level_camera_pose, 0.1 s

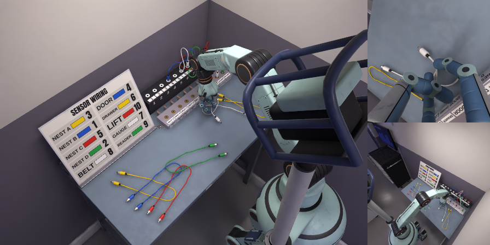R 142 1170 954, 26 93 -27, -66 38 65, 26, tips 0 28 102, 15 9 146, -15 9 146. Base. Camera 1240, 0 80 60, 100 0 0
R535792489526593473434538565026t500500500i500500500m500500500 B500500500

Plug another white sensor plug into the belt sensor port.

R535791489526593475432536564026
